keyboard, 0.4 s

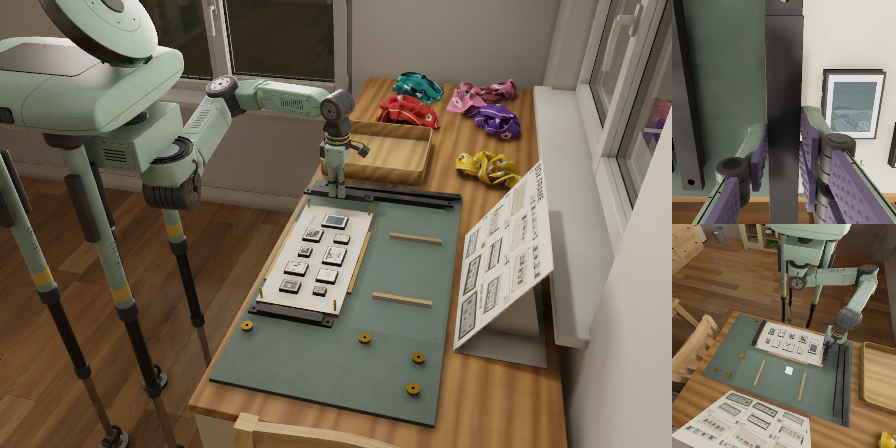R -6 822 1299, 0 100 0, -25 0 -97, 21. Base. Camera 922, -1 59 81, 100 2 0

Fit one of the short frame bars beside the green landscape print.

> f5 s3 x9
